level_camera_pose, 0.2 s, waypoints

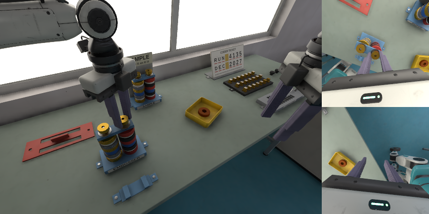R 296 276 246, 0 100 0, -14 0 -99, 69. L -113 303 290, 0 100 0, 49 0 87, 31. Base. Head -4 41. Camera 1328, 0 66 75, 100 0 0
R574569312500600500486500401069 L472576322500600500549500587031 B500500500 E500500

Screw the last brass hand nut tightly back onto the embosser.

L472576322500600500585500553021
